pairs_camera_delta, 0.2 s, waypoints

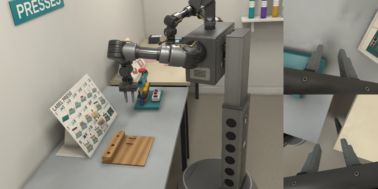R 228 -272 2305, 9 90 42, -34 -37 86, 42. L -76 38 1952, 10 90 43, -98 1 19, 32. Base. Camera 1759, -9 -90 -43

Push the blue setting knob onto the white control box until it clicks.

done
